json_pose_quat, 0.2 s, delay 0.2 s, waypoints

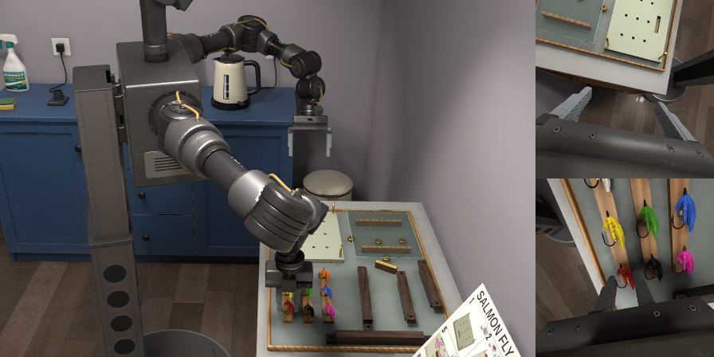R 284 -424 863, 0 0 -100, 96 -28 0, 29. L 528 148 972, -12 -43 -90, -96 27 0, 110. Base. Camera -81 -1517 1850, 24 84 -48, 96 -26 1
{"right": {"position": [0.284, -0.424, 0.863], "rotation": [0.000, -0.801, -0.599, -0.001], "gripper": 0.029}, "left": {"position": [0.528, 0.148, 0.972], "rotation": [0.181, 0.590, -0.775, 0.138], "gripper": 0.110}, "base": [0.000, 0.000, 0.000]}

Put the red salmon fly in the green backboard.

{"right": {"position": [0.300, -0.396, 0.890], "rotation": [0.000, -0.804, -0.595, 0.001], "gripper": 0.026}, "left": {"position": [0.527, 0.148, 0.973]}, "base": [0.000, 0.000, -0.001]}
